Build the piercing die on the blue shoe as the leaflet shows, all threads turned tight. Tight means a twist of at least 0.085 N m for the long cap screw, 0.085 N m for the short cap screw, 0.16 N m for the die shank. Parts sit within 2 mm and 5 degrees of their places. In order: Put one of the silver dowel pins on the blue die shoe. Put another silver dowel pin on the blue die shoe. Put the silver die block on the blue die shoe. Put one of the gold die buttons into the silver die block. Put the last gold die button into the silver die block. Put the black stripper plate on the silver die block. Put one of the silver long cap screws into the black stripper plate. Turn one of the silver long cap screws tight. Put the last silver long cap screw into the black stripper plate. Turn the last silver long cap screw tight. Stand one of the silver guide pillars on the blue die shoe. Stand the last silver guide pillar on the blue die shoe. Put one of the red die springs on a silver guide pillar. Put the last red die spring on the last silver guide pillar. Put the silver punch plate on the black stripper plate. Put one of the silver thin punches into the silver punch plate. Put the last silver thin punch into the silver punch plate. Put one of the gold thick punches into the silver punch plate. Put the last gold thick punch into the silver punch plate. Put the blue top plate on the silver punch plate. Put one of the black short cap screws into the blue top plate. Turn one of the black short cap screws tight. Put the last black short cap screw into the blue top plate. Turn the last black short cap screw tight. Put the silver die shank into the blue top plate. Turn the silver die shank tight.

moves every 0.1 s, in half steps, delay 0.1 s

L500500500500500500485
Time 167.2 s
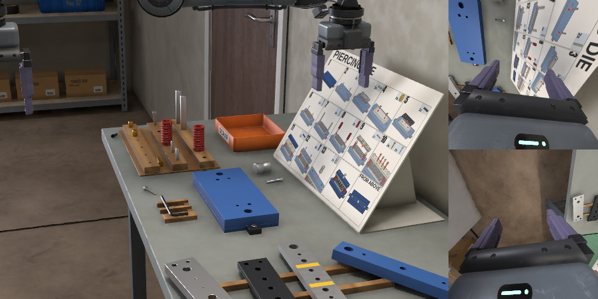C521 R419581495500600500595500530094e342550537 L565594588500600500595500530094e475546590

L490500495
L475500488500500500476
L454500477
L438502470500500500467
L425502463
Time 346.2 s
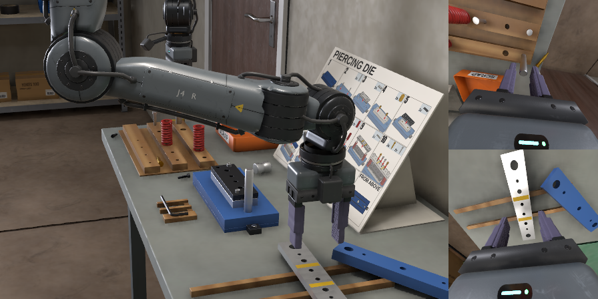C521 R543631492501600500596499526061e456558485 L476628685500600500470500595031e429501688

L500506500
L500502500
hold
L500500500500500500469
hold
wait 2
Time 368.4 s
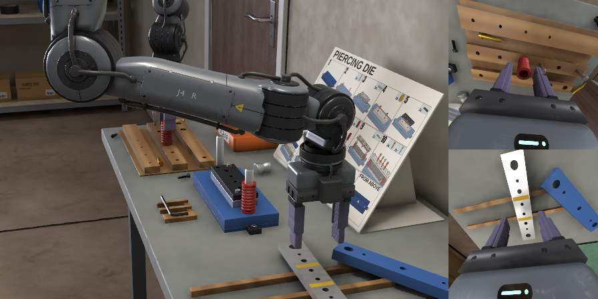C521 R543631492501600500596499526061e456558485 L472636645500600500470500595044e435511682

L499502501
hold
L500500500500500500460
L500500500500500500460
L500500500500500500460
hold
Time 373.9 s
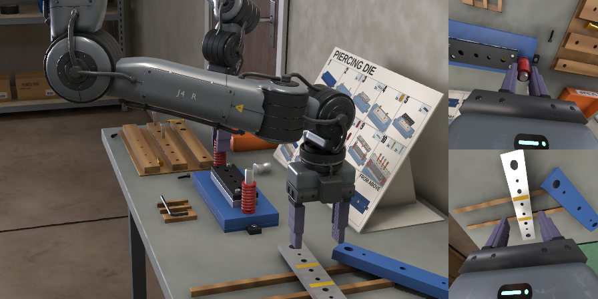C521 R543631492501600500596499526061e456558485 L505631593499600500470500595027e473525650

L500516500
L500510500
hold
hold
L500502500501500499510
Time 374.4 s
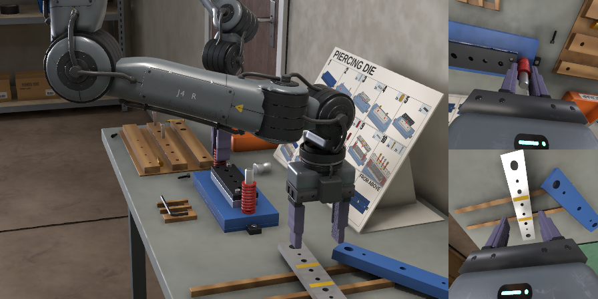C521 R543631492501600500596499526061e456558485 L505635593499600500470500595027e472526648

L500502500500500500509
hold
hold
hold
hold
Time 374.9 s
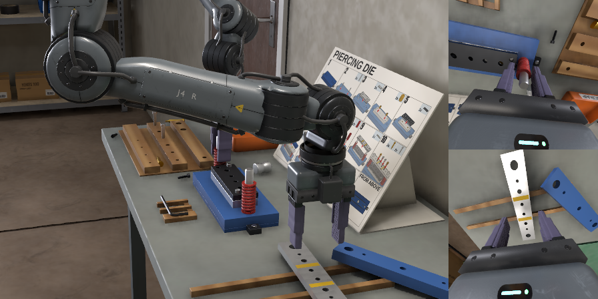C521 R543631492501600500596499526061e456558485 L505635593499600500470500595036e472526648

R500502500 L500496500
R500518500 L500482500
R500534500 L500464500
R500548500 L500444503
R500554500499500501500 L497432508501500499496e504468529
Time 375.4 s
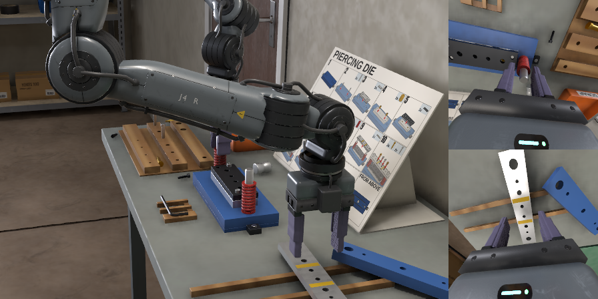C521 R543637492500600500596500526061e457558484 L504630593499600499470500595036e472525650

R499550499 L488438525
R500540500 L474456543500500500494
R499530501 L459484565
R499518501 L448506583
R500508500 L442520591e432480565
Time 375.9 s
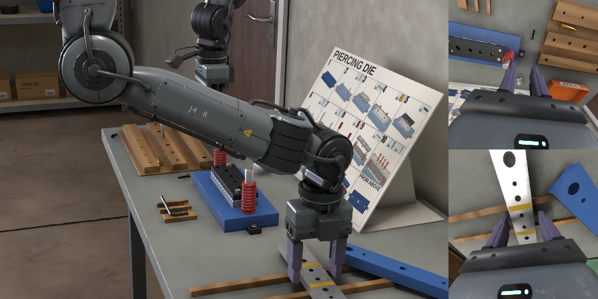C521 R544648492500600500596500526061e462558480 L498618605500600500470500595030e467518662

R500502500500500500460 L441524592e428476561
R500500500500500500460 L444524592e425476555
R500500500500500500460 L442524594e423474549
R499500499500500500460 L442524594e426472543
R500500500500500500460 L444522592
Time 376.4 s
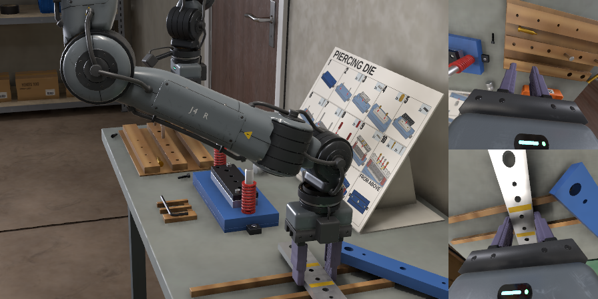C521 R543648492500600500596500526044e462558480 L482625630500600500470500595030e448512678

R501500499500500500490 L447522584
R501500499500500500490 L453520576
R500500500500500500490 L463516564
L471512551
L480508535
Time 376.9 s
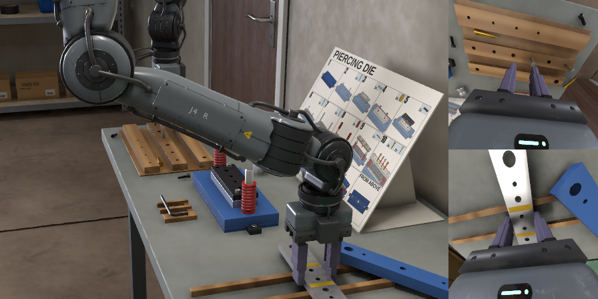C521 R543648492500600500596500526044e462558480 L470630651500600500470500595030e432506685

L485506522
L493502510
hold
hold
hold
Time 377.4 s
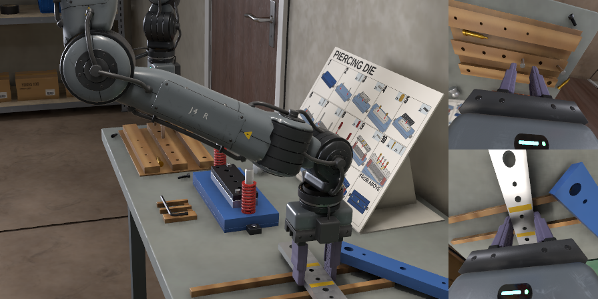C521 R543648492500600500596500526044e462558480 L467631656500600500470500595030e428504686

R500480500
R500458500
R504432499
R504412502
R500412511
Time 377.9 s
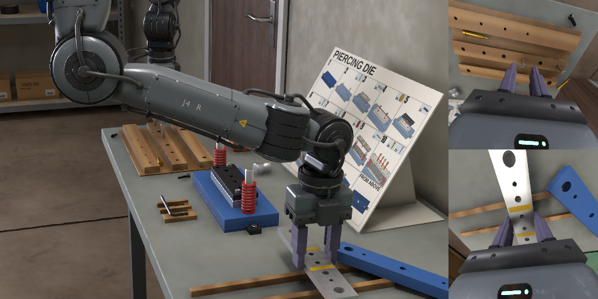C521 R543639492499600500596501526044e459558482 L467631656500600500470500595030e428504686

R493422522
R489436535
R484448547
R476464563500498500500
R470476577
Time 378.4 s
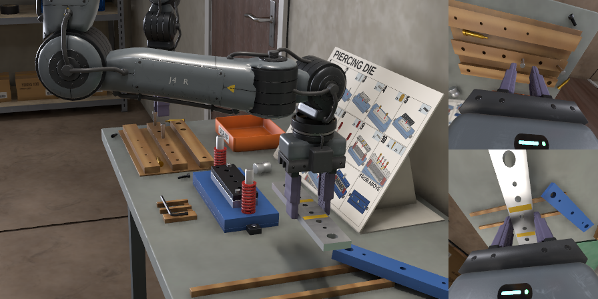C521 R539621503500600500596500527044e451558490 L467631656500600500470500595030e428504686

R467484582
R465486586501498499500
R466488588
R465490589500498500500
R466490588
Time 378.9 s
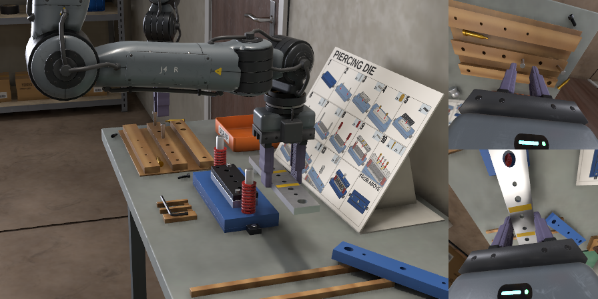C521 R529619526500600500596500528044e448558487 L467631656500600500470500595030e428504686

R466488588
R464488588501498501500
R464488588
R465488589
R465488589501498499500
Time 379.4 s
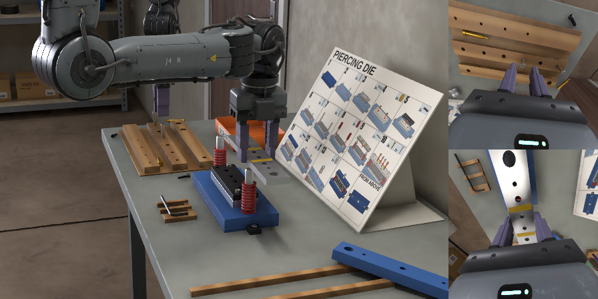C521 R520617548499600500596501529044e452558488 L467631656500600500470500595030e428504686

R465488586
R467490582500498500500
R475498564
R484506545
R492514521
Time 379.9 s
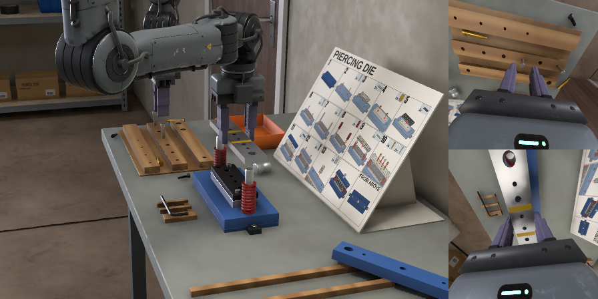C521 R512617569500600500595500530044e459558494 L467631656500600500470500595030e428504686

R497514508
R501506501
hold
hold
hold
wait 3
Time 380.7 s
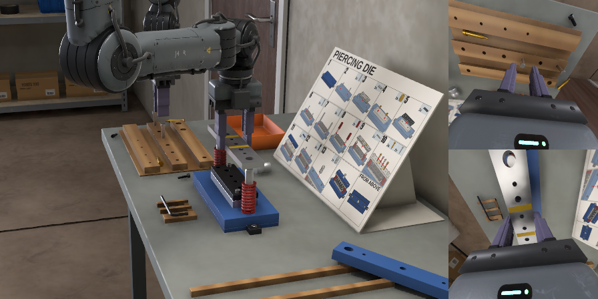C521 R511620571500600500595500530044e460558496 L467631655500600500470500595030e428504686

R501502501
R500508503
R500506503
R501502501
R503500500
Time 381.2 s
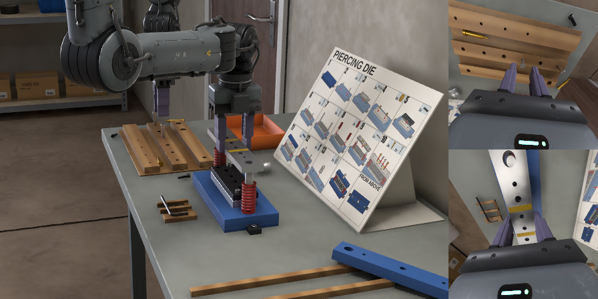C521 R511622571500600500595500530044e461558496 L467631656500600500470500595030e428504686

R500500500
hold
hold
hold
R501502501
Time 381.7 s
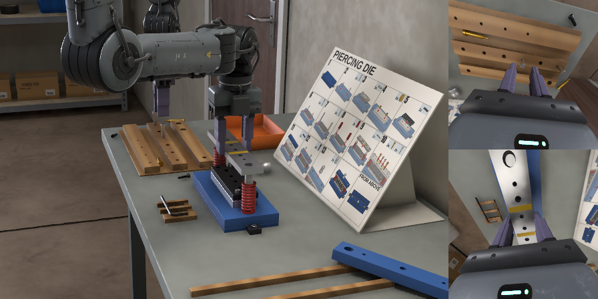C521 R511623571500600500595500530044e461558496 L467631655500600500470500595030e428504686

R501510501
R501512501
R501512501
R501510501
R500508500
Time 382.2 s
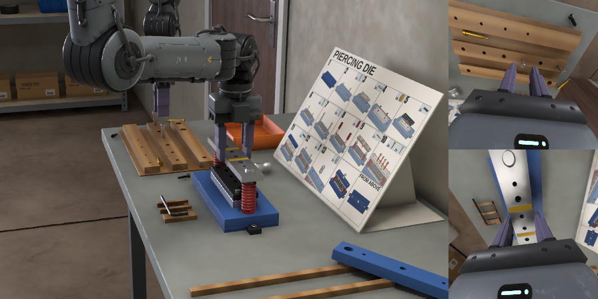C521 R511627571500600500595500530044e461558496 L467631655500600500470500595030e428504686

R500506500
R500504500
hold
hold
R501502501500500500512
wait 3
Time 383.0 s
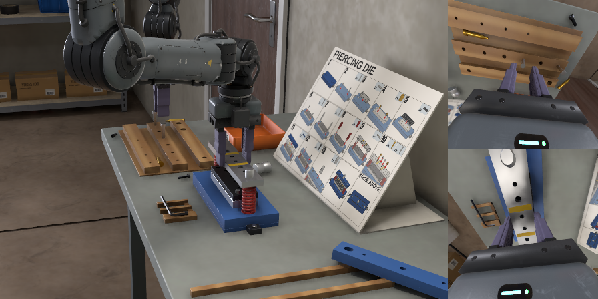C521 R511629571500600500595501530044e462558497 L467631655500600500470500595030e428504686

hold
L500500500
R499490499 L501508499
R499472499 L506520500
R502462487500492500493 L506528500
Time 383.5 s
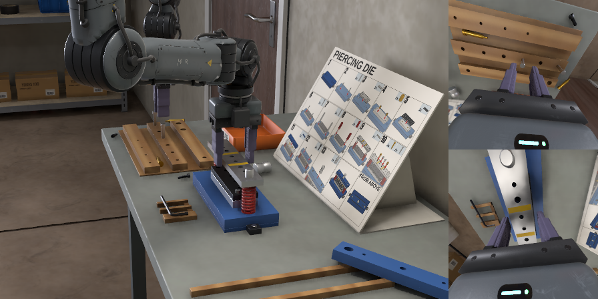C521 R511629571500600500595500530056e462558497 L467632656500600500470500595030e428505686

R508460468500480500500 L504528499
R517466438500464500488 L499524499
R524480408500446500500 L500518497
R527492391500434500484 L500510500
R528496385499430501500 L500504500
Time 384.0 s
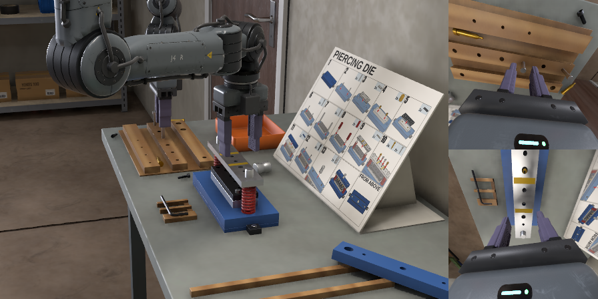C521 R514620558500600501584500554048e455558490 L468638655500600500470500595030e431509684

R529494387499432501500 L500500503500500500470
R529494389500432500500
R528494388500432500500 L500500500
R529494387497430500500e485498528
R529494392499434499500
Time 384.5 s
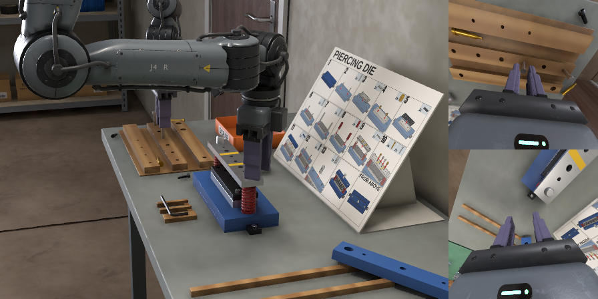C521 R522618527500600501534499594040e443557488 L468639656500600500470500595012e431509684

R527494402500440500500
R521494416499448501500
R519494431497456500500
R515496448499468499500
R510498466500478500500
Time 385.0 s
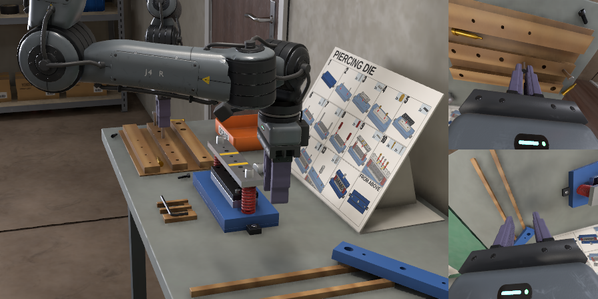C521 R528617502500600500480500598040e445558497 L468639656500600500470500595010e431509684

R505500482499488501500
hold
hold
R500500500500500500500
hold
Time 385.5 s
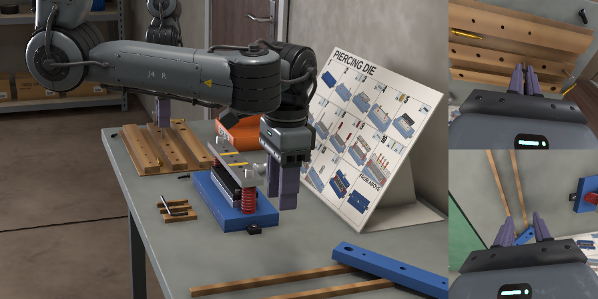C521 R529616497500600500470500595040e447558498 L468639655500600500470500595010e431509684

hold
L500480500
L502462496
L511450482
L523450460
L536456429e534500496
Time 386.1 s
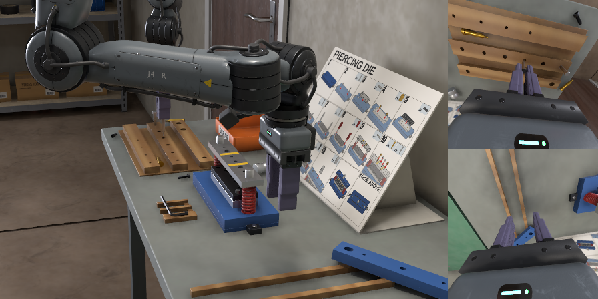C521 R529616497500600500470500595040e447558498 L469632654500600500470500595010e429506686

L546462409e556514484
L552464400e566524475
L551466399e571528468
L550466400e578528461
L551464399e583526454
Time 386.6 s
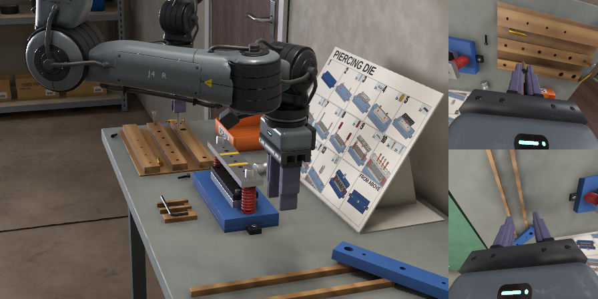C521 R529616497500600500470500595040e447558498 L481621630500600500470500595010e443510681

L552466400e583524446
L551466399e585520439
L551466399
L550464400
L551464402e580506419
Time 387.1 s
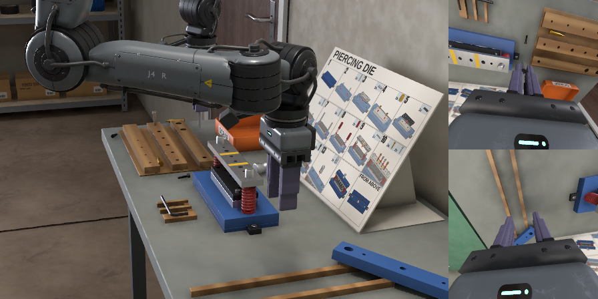C521 R529616497500600500470500595040e447558498 L495611602500600500470500595010e466516665

L551466399e589482413
L551468402e587468412
L548472407e566482412
L536494427e540498425
L525518447
